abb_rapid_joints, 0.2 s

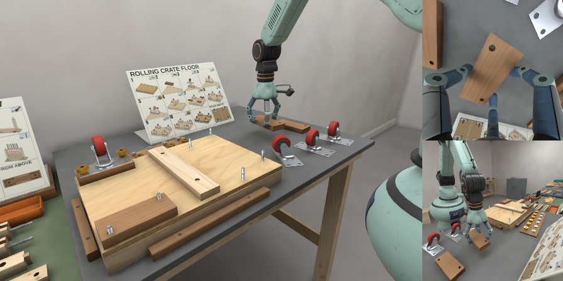R joints 14 39 93 2 41 -98, 513 -132 66, 0 -1 -100, 13 99 -1, 70, tips 0 -48 147, 34 21 146, -35 21 146. Torso joints 277. Base. Camera -70 522 352, 76 -53 -39, -59 -81 -5
MoveAbsJ [13.7,38.8,92.5,2.2,40.9,-97.6], vmax, fine, tool0;
g_MoveTo 70.0;
Set_thumb [0.0,-47.7,146.8];
Set_index [34.3,21.4,145.9];
Set_middle [-34.6,21.4,145.8];
Set_torso [277.0];
Set_base [0.0,0.0,0.0];

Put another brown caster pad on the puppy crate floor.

MoveAbsJ [8.8,34.4,94.8,1.2,43.1,-76.7], vmax, fine, tool0;
g_MoveTo 55.3;
Set_thumb [0.0,-36.4,145.4];
Set_index [33.3,14.5,144.9];
Set_middle [-33.4,13.7,144.8];
Set_base [-0.1,0.0,0.0];
